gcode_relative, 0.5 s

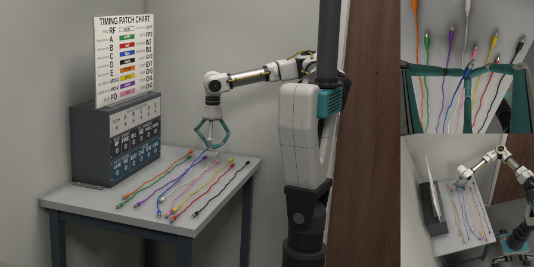R 555 -434 48, -1 0 -100, -99 15 1, 6, tips 0 -13 166, 6 5 166, -5 4 166. Base. Camera -414 1269 656, 50 -83 -26, -85 -52 2

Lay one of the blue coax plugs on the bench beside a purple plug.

G91 G1 X22.9 Y-18.7 Z-33.4 A0.1 B0.0 C13.4 S0.0
